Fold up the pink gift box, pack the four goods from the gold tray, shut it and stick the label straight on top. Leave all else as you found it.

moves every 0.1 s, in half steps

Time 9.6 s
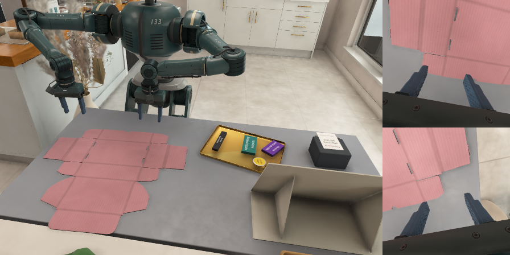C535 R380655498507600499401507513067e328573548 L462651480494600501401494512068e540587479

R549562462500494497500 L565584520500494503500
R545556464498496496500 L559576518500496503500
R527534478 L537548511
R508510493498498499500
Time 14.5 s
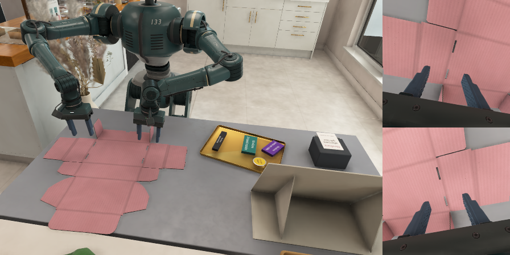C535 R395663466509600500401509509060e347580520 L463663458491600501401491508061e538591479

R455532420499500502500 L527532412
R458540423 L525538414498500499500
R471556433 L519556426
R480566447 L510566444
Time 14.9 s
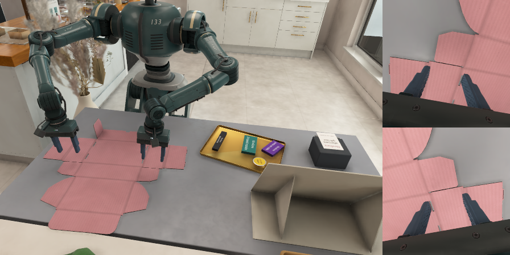C535 R387672449509600500401509509060e356589513 L468672440492600501401492508061e534596478

R490544470 L505544471
R497516490
hold
L499500502
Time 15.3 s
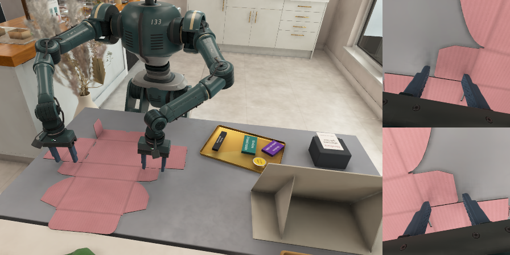C535 R386678445509600499401509509060e360594512 L469678436492600501401492508061e531599478

R500502500 L498504499
R502512497 L496514502
R506524495500498500500 L493522502
R514520495 L486518502
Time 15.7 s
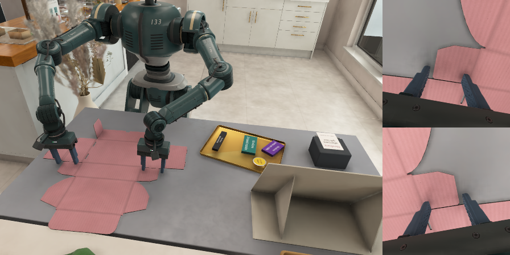C535 R386680445509600499401509508060e362595511 L468680436492600500401492508061e530600478

R518508496 L482508501
R517504498 L482506504
R508502499 L488504503
R508494499 L488496503
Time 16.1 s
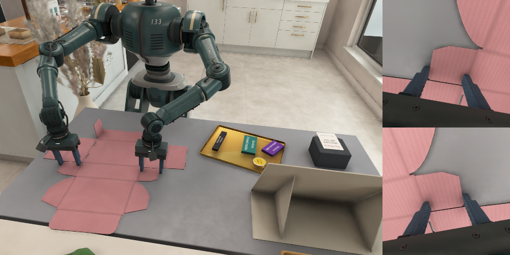C535 R388681445507600499401507508061e364596510 L467681436494600500401494508062e528601477

R511480498 L485482503
R520454497 L480456503
R531436499499500494500e491456498 L469436504501500506500
R547436498499500484500 L454434505502500517500
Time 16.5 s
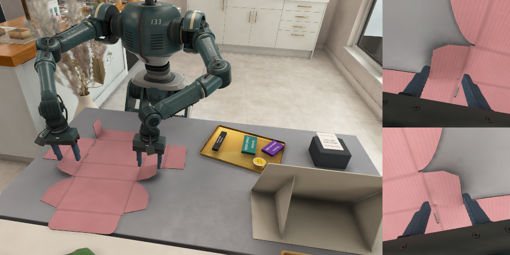C535 R390672444508600499401508508061e362590510 L464673437493600500401493508062e528597477

R558446496498500473500 L440444507504502528500
R569462495499498469500 L430460507503502532500
R575480494499498469500 L424478507503502532500
R575502494497500470500 L424504507504500528500
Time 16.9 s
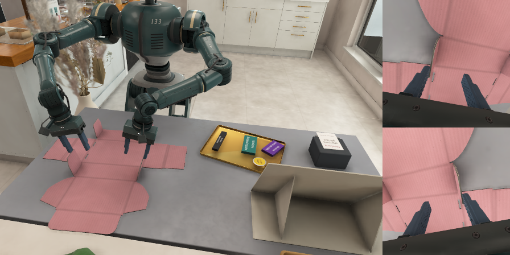C535 R401662443524597498403524508060e361588510 L453662438476597501403476508061e528596476

R566522495499500474500 L432524506505500524500
R551540496501500483500 L451542505502500517500
R534552498499500492500 L469554504501500508500
R521544499 L479544501
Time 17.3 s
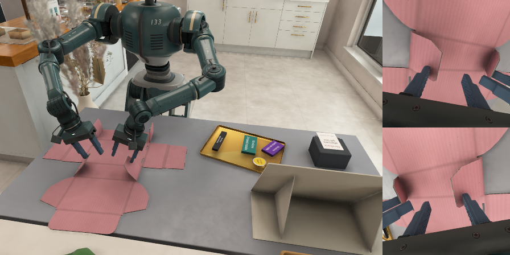C535 R415668442538592497408538508060e364595509 L439668439462592503408462508061e522602477

R506546502500500497500 L493546502500500503500
R500540500 L500542500
R498528499 L503530500
R497518500 L504518501
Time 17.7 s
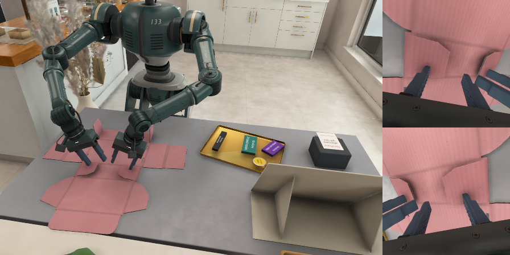C535 R416676442539592497408539508060e367600509 L439676439461592503408461507060e520606478

R494508501499500502500 L507510500
R482478501502500507500 L518480499500500493500e512476494
R466442502502500514500 L535446497499500484500
R454422508500500520500 L547424498497500480500
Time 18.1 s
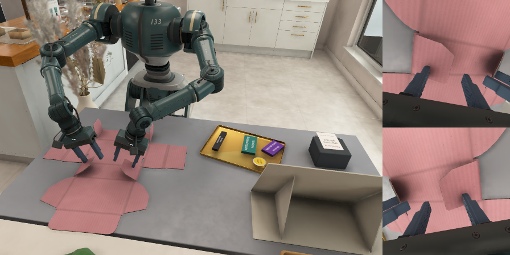C535 R412670442534594497406535508060e365595510 L442671438466594503406466508061e523601477

R439430517503500525500 L561428506498500476500
R425460529503500522500 L577458518500500477500
R414486543502500517500e443460535 L591486529501500483500
R413502552503500512500 L596504535500500487500
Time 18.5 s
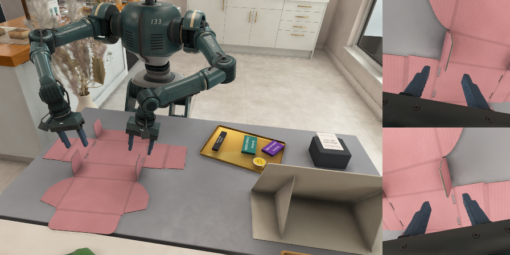C535 R396661449519598498402519508060e354584514 L459661442481598501402481508061e534592478

R417510553502500511500 L592510537498500489500
R419520554501500508500 L591520539500500490500
R419526554502500507500 L587524541500500493500
R419530557502500507500 L587528541500500493500
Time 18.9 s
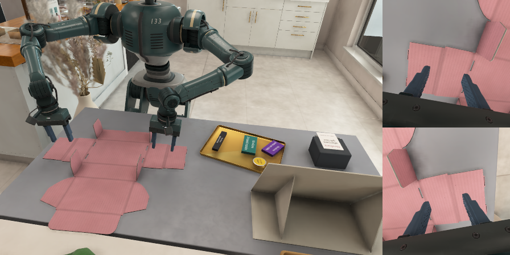C535 R377664461512599499401512509060e342582525 L479664451488599500401488508061e550591485

R426534554501498506500 L581534539500500493500
R445556539499500504500 L560556530
R470570523500500503500 L533570520
R487548510 L515548507501500498500
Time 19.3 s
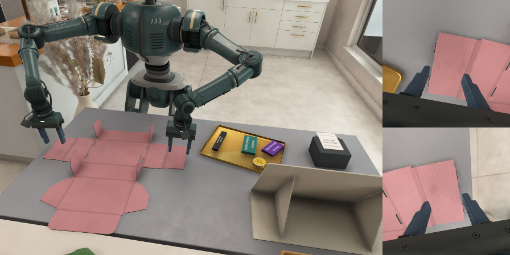C535 R365676470509600499401509508060e336587532 L493676458491600501401491508061e559594492

R496516502 L504516501
hold
hold
R502512497 L498512499
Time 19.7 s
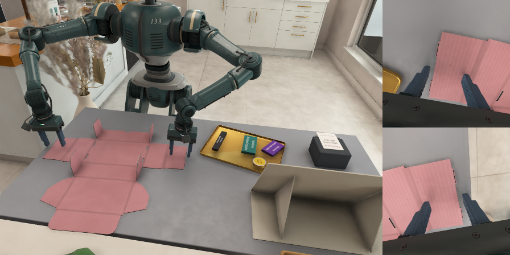C535 R365678470509600499401509508060e337588532 L493678458492600501401492508061e559595492

R505524496 L494524498
R512520497 L487518500
R518506496e507494490 L482506501
R517504498 L483504502e492498491
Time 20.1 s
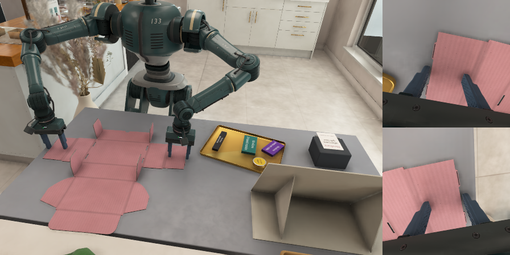C535 R367681469508600499401508508060e338589530 L491681458493600501401493508061e556597490

R511502498 L487502500
R511490498 L489492502
R514474498 L486474502
R525448497 L473448502
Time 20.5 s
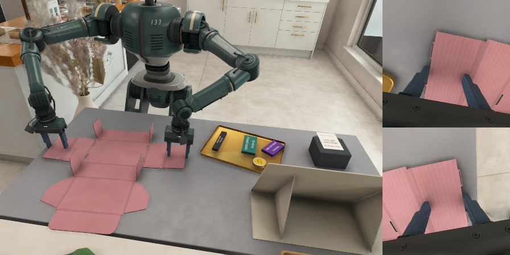C535 R367679469507600500401507508061e338587530 L491679458494600501400494507062e556595490

R541430496 L460430503
R556432495499498494500 L444430505500502507500
R559448495500498490500 L441446505500502510500
R510484500500498487500 L489484502500502513500
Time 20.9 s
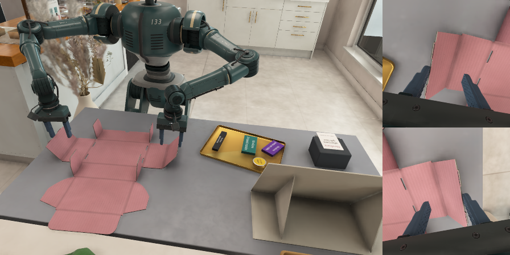C535 R376664469508600499401508508060e338581529 L483664459492600500401492508061e554591487

R454520505498500486500 L544520496502500514500
R438546506498500486500 L561544496502500514500
R454556505500500487500 L548554496500500513500
R476538502499500492500e497518508 L525538497501500508500
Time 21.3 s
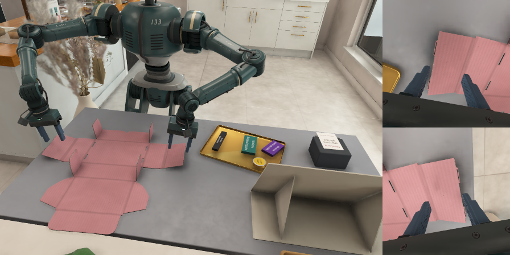C535 R366673470518598499402518508060e335587534 L493673458483598501402483508061e562593494

R492512501e499500502
L500500500
hold
R500504500 L499504502
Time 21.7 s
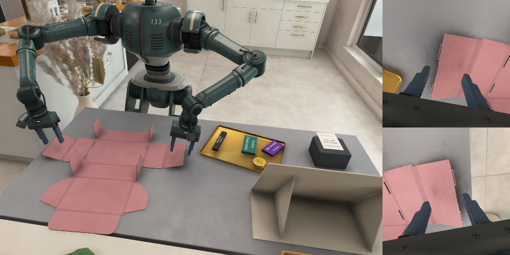C535 R365674470519598498402520507060e334587535 L494674458481598502402481508061e563594495

R502518497500500497500 L494516501499500504500
R508528496500500493500 L486526502501500508500
R521512496499500492500 L474512501501500508500
R535484497497500490500 L463484502500500510500
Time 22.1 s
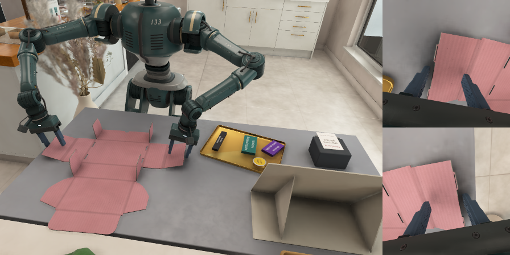C535 R367678469524597498403524507060e335590534 L490678458477597502403477508061e562596495

R545454497498500486500 L455454503500500513500
R561432496499498482500 L441430505501500518500e496480492
R568424494499498484500 L431424505502500517500
R565424494500500490500 L434424505502500511500
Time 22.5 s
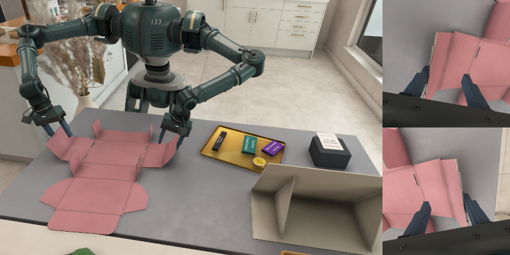C535 R378664468533594497406533507060e334586535 L480664459467594503406467507061e561592493

R572428495501500498500 L430428507499500502500
R578434494501500508500 L422434506499500492500
R589450492502500511500e537456455 L412450506500500487500
R597464491500500510500 L404464507498500489500e407480447
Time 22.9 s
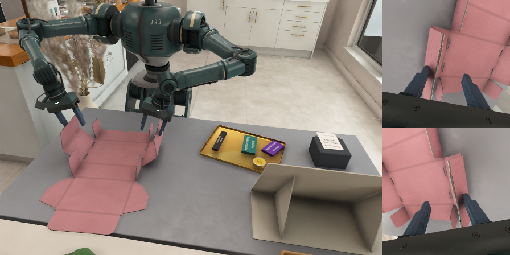C535 R395650467529596498405529507060e339577528 L462650460471596502405471507061e549589484

R597478491500500503500e544484453 L402478506500500497500
R586484490499500494500e536502462 L414486507499500504500
R530474490 L469474511
R477450485500502500500 L522452514500498500500
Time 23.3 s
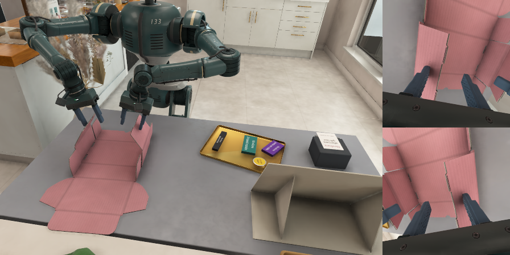C535 R410645465529596498404529507060e346574521 L447645462472596502404472507061e536586477

R460452480500510503500 L531454526500490500500
R468468473502518501504 L512472537500480500500
R477486467503526502500 L490496543500472500500
R487498465503532502504 L474510548500468500500
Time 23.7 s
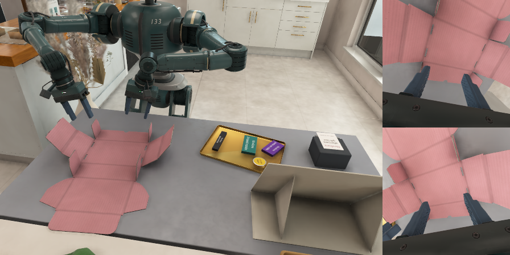C535 R403637459526596496406527520064e346571522 L450638469472596498404472494061e540583479

R489502464503534502500 L468514551500466500500
R492502464502534504503 L468514551500466500500
R492502464502536504500 L468514551499464502500
R492502464502536501503 L470514550499464502500
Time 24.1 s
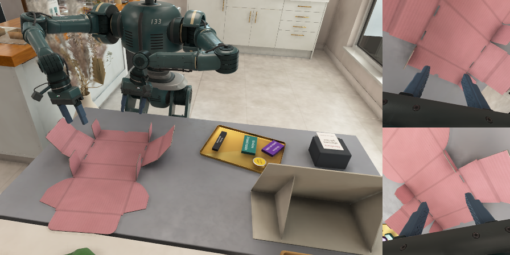C535 R401638451522597491414524545069e350571518 L443642481473596490409472469061e532584476

R491504463502534501500e522492484 L470514550500464500500
R491504466503534502500e525490484 L468514549500466500500
R493502467502536504500e523500483 L466516547499466502500
R491504468502536504505e522502484 L464518543499464502500
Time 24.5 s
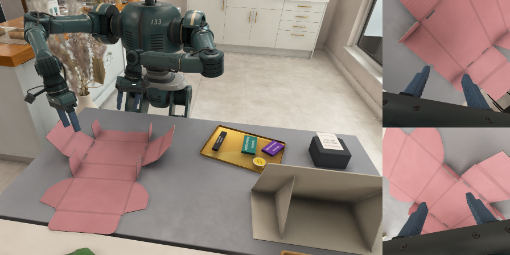C535 R400638443518598488429521567072e355570515 L435645492476596483420471447061e518587474

R492510471503534502500e524500485 L461520538500464500500
R494512475502534501503 L458522536500464500500
R495514481502534501500 L456524534499464502500
R495518484503534502500 L456526532499466502500
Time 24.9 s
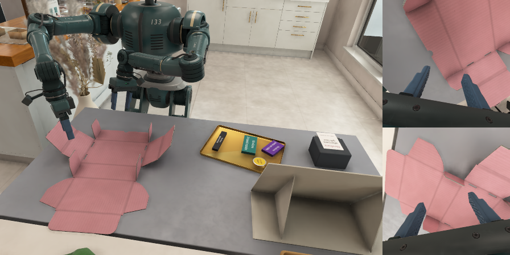C535 R398641438513598486449518584080e360570511 L426650500482595477438470427061e501592474

R497524488502534504500 L454526530499466502500
R498526493502534504505 L454526530502466501500
R498530499503534502500 L454526530500466500500
R499532502502534501503 L454526530499464502500
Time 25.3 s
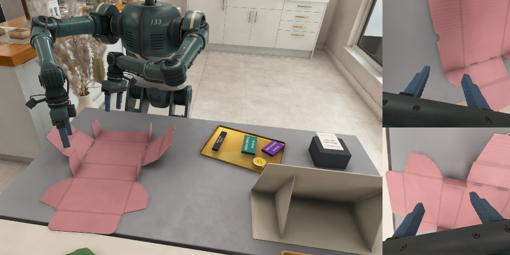C535 R397647436506599486473515595085e364572509 L416656507488595473459470414061e484598479

R499534504502534501500 L454526530499466502500
R501534506503534502500 L456526532499466502500
R500536507503536502500 L456526532499466502500
R498532506503532502500 L458524529499468502500
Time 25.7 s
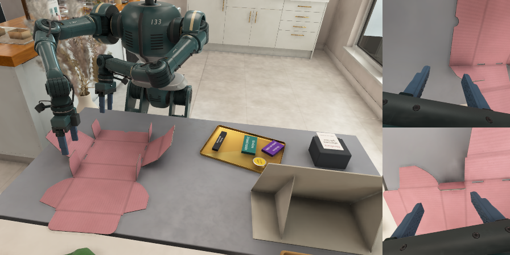C535 R397655437501599487499513599088e366575508 L406662513495595470484469406061e470604488

R500520503502520501500 L474514518500480500500
R500506500500506500503
L500500500
hold
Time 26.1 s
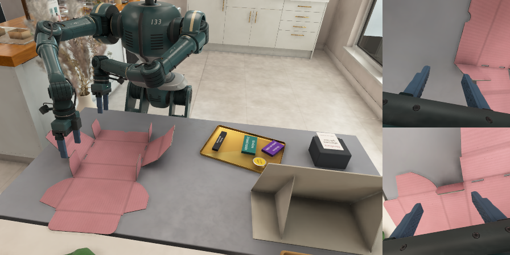C535 R397657437499599488508512599091e367576507 L403664516498595469493469405061e466606492

hold
hold
R499534502 L497524498
R496570502 L494548495
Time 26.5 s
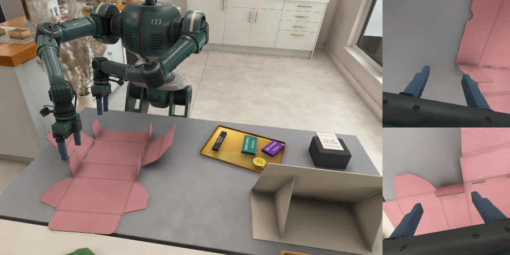C535 R397662438500599488507512599091e367577507 L402667515498595469493469405061e466607492

R496586502 L492558494
R496574502499498502500 L493552492499498502500
R499544512 L497530488
R501514518 L499510482
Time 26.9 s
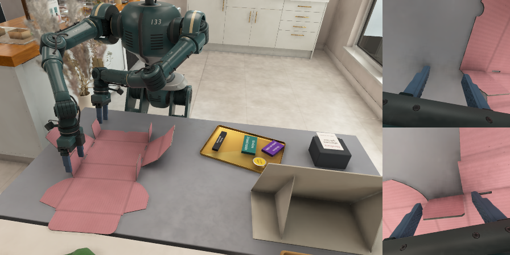C535 R396675440499599488506512599091e369586506 L401676513498595469494469405061e466611494

R501500516e489486504 L501502483
R502498514e493486502 L500498487
R501492516504500498500e490490503 L499492482497500500500
R503486520508500496500e489488504 L498486476493500500500
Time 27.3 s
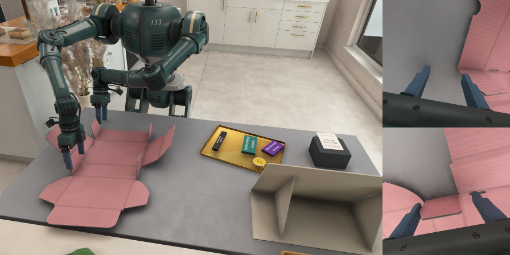C535 R396673441500599487507513599093e367584507 L401675511497595468493468405059e467610493

R501478526511500496500 L499480469490498500500
R503472532512500497500 L499476462487498500500
R502474537515500497500 L500478454484500501500
R504476538515500497492 L499482449484500501500
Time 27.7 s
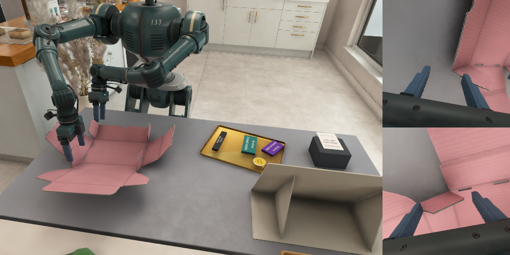C535 R397666447503600494507506600092e363579509 L400669505497591460493459409060e466606491

R503478540514500495500 L498488443484498501500
R503482540514500495487 L499494439484498501500
R504490538516500495500 L498500440484498501500
R504496538514498495500 L499506442486498499500
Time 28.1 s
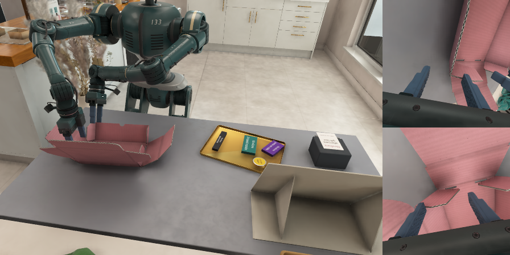C535 R397662454506600501507498600079e360576511 L399666494496585448494448415061e467602490

R502502537511498496500 L500514444488500499500
R501506538507500498500 L499518452490500500500
R501510536504500498500 L501518468
R500512530502500497500 L502516487
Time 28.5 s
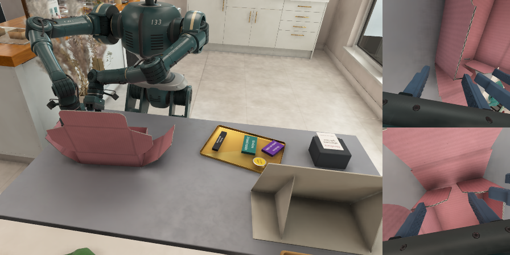C535 R398662461508600502507497600079e355574514 L399667486496581441494441420061e467601489

R500516523498500499500 L502514497503500500500
R500518520496500499500
R500516513497500500500
R500514507
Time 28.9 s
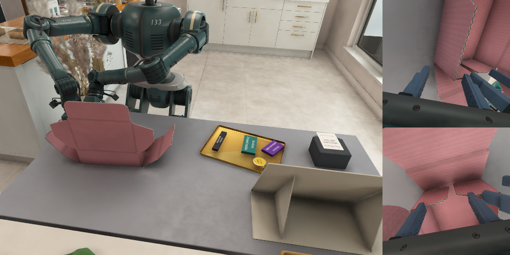C535 R398663463508600498507502600079e352573516 L399667485495580440495440420062e467601489

hold
hold
L508470503507512490500
L518432503509526482500
R500514507503500500500 L536426489506532479500
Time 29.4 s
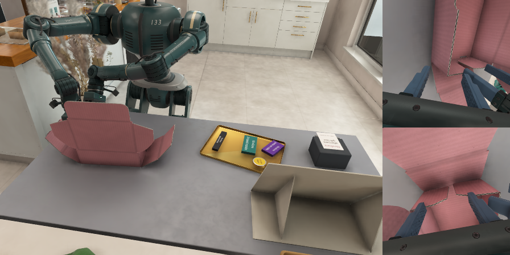C535 R398663463508600498507501600079e352573516 L401660486495582443483443420061e469596486

L557442475505532481500
L572454465505532481500
L580460458503532480500
L583466457502532481500
